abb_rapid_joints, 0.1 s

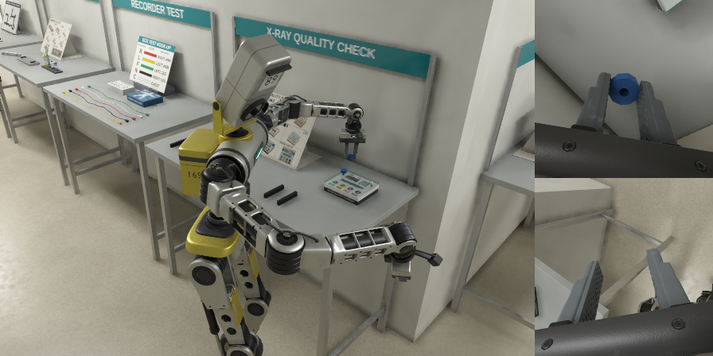R joints 81 44 -84 74 -74 65 -152, 571 -188 145, 18 49 -85, -1 -87 -50, 44. L joints 50 78 -54 60 -95 83 -101, 379 627 80, 0 0 -100, -99 -16 0, 27. Torso joints 470. Base. Camera 411 -1219 984, -19 85 -49, 98 22 0
T_ROB_R: MoveAbsJ [81.4,44.3,-83.7,74.4,-74.3,65.3,-151.9], vmax, fine, tool0;
T_ROB_R: g_MoveTo 44.4;
T_ROB_L: MoveAbsJ [50.0,78.1,-54.0,60.2,-95.0,83.2,-100.8], vmax, fine, tool0;
T_ROB_L: g_MoveTo 26.8;
Set_torso [470.2];
Set_base [0.0,0.0,0.0];

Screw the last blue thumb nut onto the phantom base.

T_ROB_L: MoveAbsJ [51.9,77.1,-53.0,66.7,-96.9,86.3,-70.5], vmax, fine, tool0;
T_ROB_L: g_MoveTo 0.0;
